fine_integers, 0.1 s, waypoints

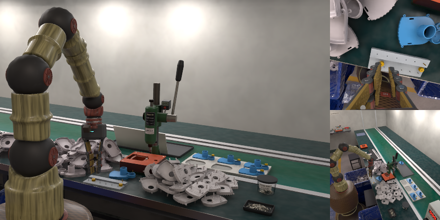R 455 100 60, -15 -13 -98, 34 -94 7, 17. Base. Camera -725 -763 596, 89 42 -20, 43 -90 3
45525,9969,5986,29847,5077,-2550,1728,0,0,0

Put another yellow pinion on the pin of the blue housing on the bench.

45119,10317,5865,30320,5638,-2800,1727,-19,-12,-1
